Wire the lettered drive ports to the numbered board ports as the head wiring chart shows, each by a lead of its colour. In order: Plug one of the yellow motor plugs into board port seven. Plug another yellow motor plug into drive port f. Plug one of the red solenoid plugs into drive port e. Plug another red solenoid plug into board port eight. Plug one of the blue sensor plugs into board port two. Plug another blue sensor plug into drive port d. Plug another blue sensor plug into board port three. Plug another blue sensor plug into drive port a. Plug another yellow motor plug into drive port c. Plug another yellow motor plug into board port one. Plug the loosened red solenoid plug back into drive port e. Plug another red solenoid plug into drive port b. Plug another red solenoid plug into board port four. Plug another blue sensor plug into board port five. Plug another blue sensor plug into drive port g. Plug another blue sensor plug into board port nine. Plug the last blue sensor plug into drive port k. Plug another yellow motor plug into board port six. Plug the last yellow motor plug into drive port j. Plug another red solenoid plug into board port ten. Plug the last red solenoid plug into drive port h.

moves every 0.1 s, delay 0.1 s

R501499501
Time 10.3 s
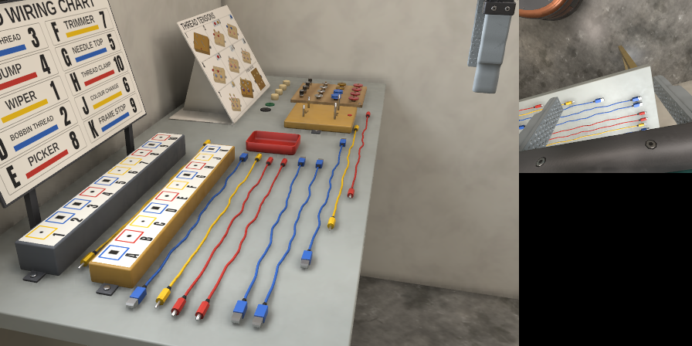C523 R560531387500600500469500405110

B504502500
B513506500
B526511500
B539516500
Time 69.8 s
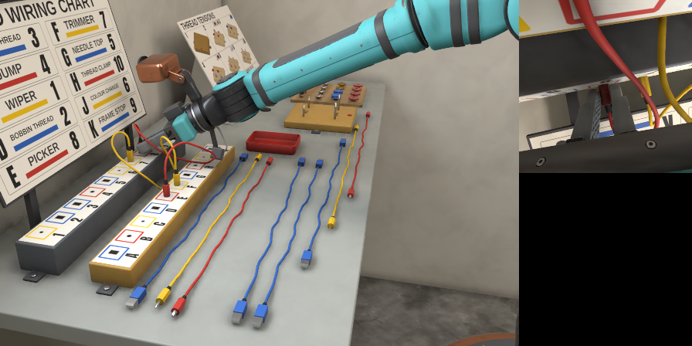C523 R439596502412548504495500400025

hold
R505496500
R512489499
R523480498500501499493
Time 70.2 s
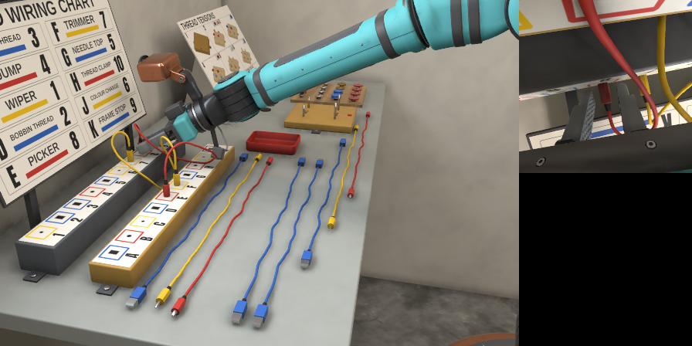C523 R440595502412547504495500400028

R535472495500503497500
R541469491500505494500
R542471486499507492500
R540475483499508490500
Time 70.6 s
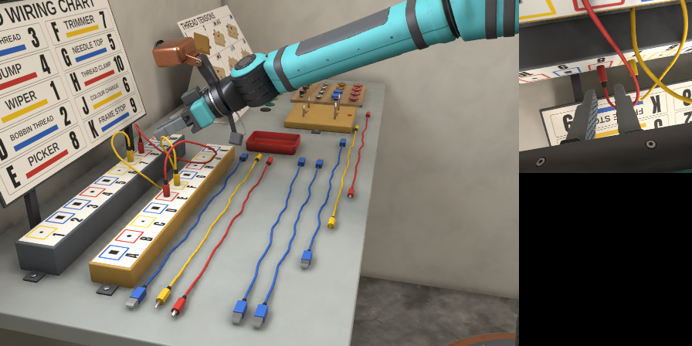C523 R453585499415552507491499400021

R538479482499509488500
R535482480498511487500
R532485478497512486500
R530487477497513486500
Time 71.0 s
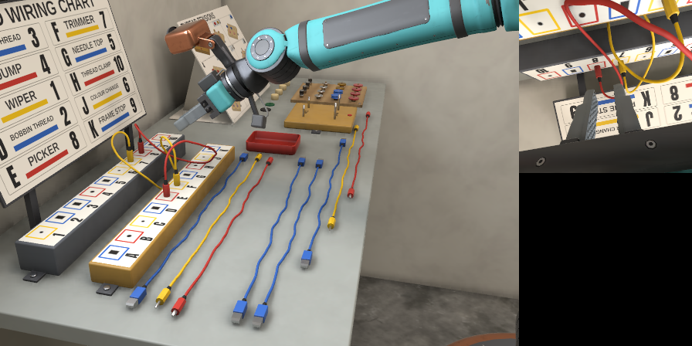C523 R464579492424563515480499402021

R529489475497514485500
R531490467495517482500
R534490457492522478500
R536492448489527475500
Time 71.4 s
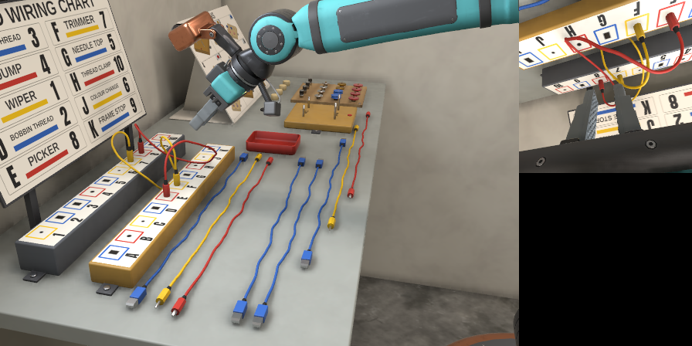C523 R473577483439576522465499406021

R535494442487530474500
R532498438484531475500
R528501435482531476500
R525505434479532478500
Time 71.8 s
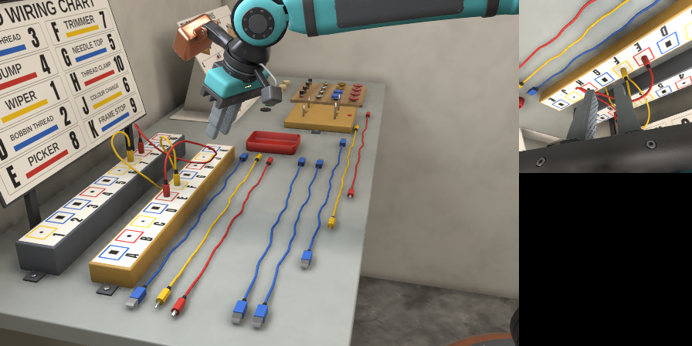C523 R484575464470593524435499424021

R522508433477532480500
R520510432475532483500
R518512431474532485500
R517514430473533488500
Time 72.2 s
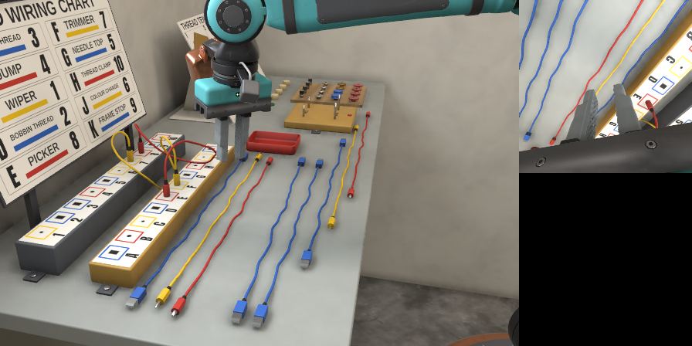C523 R490578442496600505411499454021

R515517430473533490500
R514520430472533494500
R513524431472533496500
R511527436475530499500
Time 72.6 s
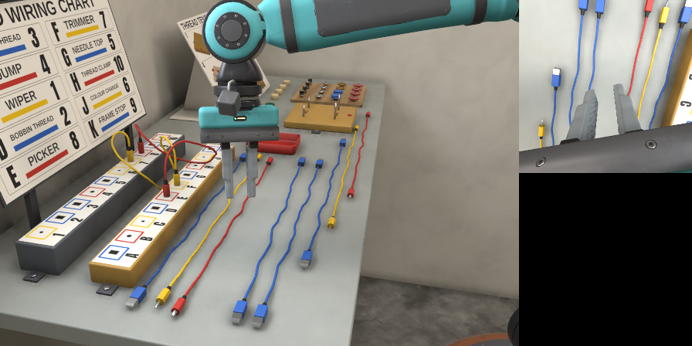C523 R495586416501596471400499496021

R508529444478526501500
R505527456484519502500
R503524468489513502500
R501517481
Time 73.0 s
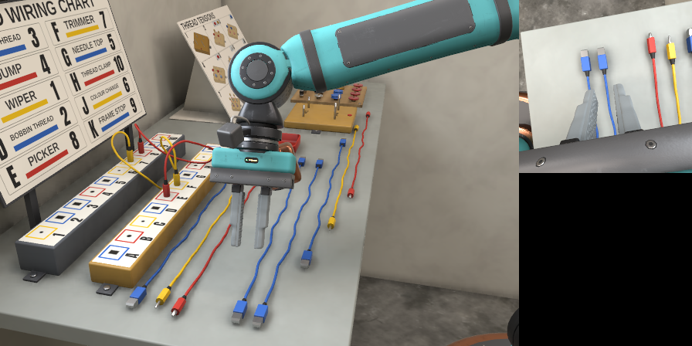C523 R497595399490588454402500521021

R500510491
hold
hold
hold
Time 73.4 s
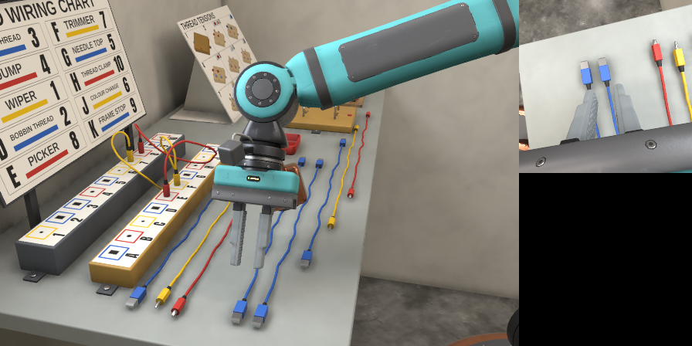C523 R497598397488587452403500523021

R499504495
R498509489
R497516485
R497520484499500500500
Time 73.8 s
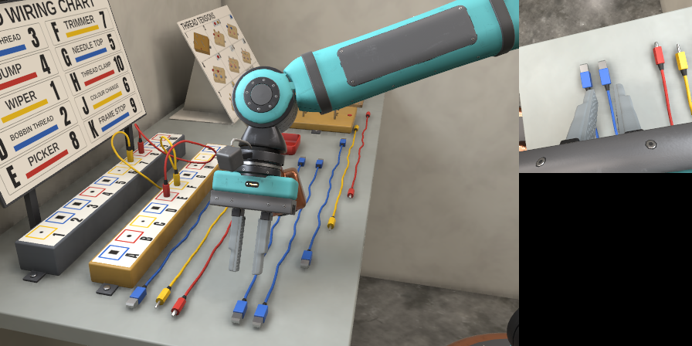C523 R496601394488587452403500523021

R498521487
R499520490
R500516494
R500512497
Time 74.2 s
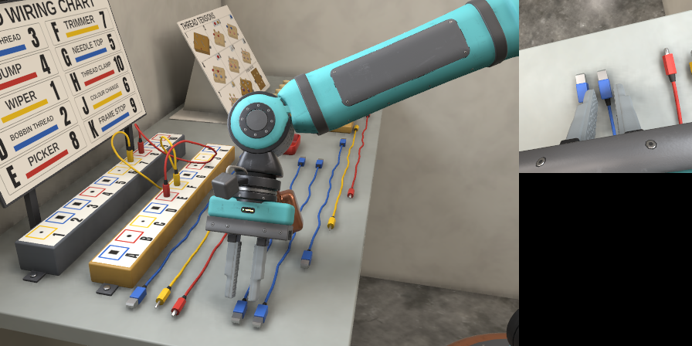C523 R495608390488586451403500523021

R500507499
hold
hold
R501500500500500500479
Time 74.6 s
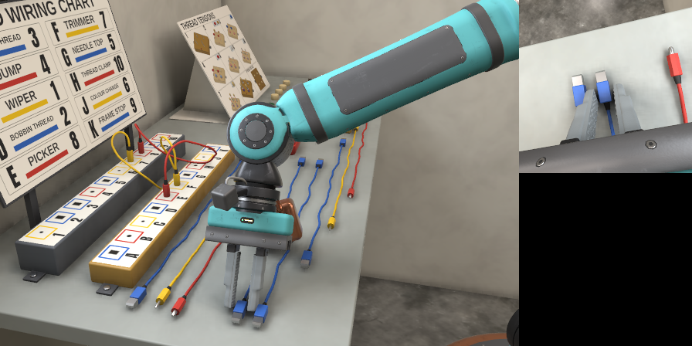C523 R495610390488586451403500523021

hold
hold
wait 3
R501491502501500500500
R498481504503500499500
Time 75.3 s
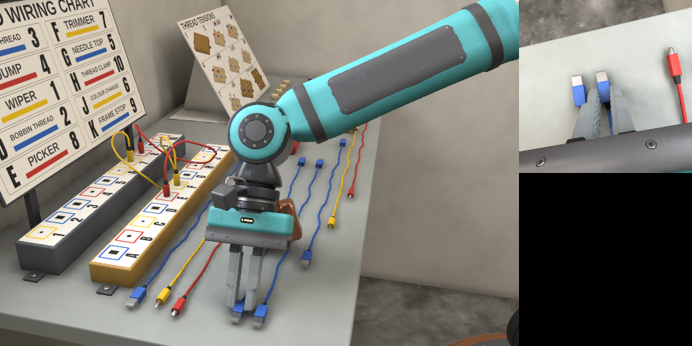C523 R495610390488586451403500523013

R491472514511500498500
R482468524519500495500
R473469535528501493500
R466470543534501492500
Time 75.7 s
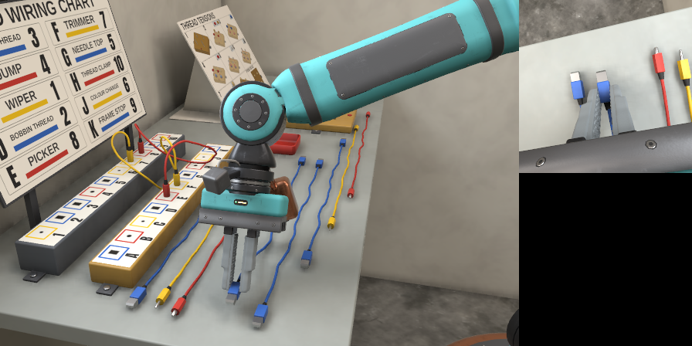C523 R491602395492593463403500523013

R462472548538501491500
R460475550540501491500
R460479551541501490500
R461482552542501490500
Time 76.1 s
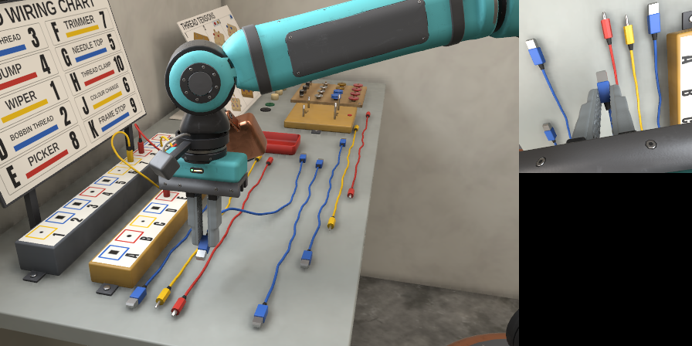C523 R481594409501600499403501524013

R462486553542500490500
R464489554541500490500
R466494553540500490500
R469498551539500491500
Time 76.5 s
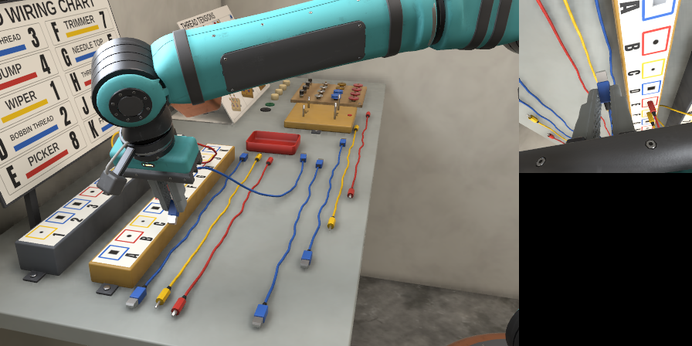C523 R468589426513589544403502525013

R474503546535500492500
R480507540530500493500
R487510530522500494500
R492512521515500496500
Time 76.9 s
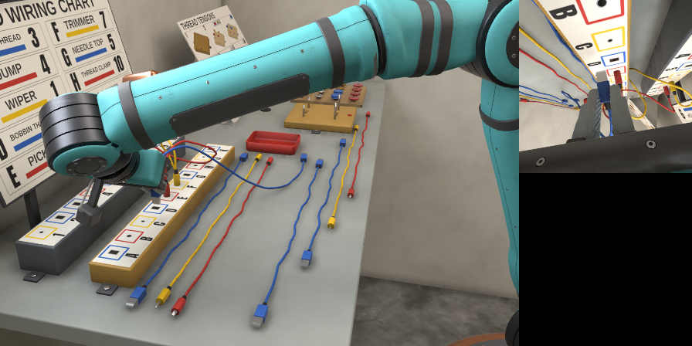C523 R458590444522559577404502527013

R497509512
hold
hold
hold
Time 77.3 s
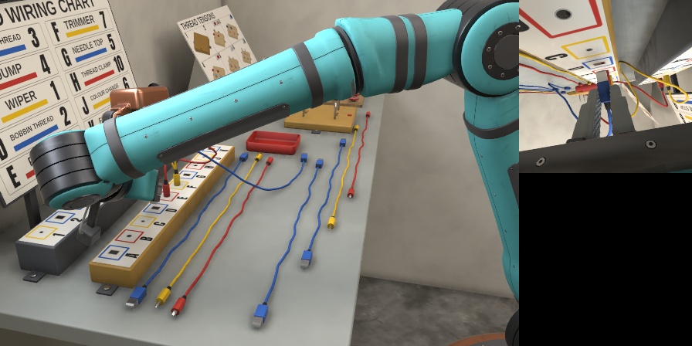C523 R456593448524551583404502527013

hold
R501499500
hold
R502501500501500501500
R502504501
R502505501
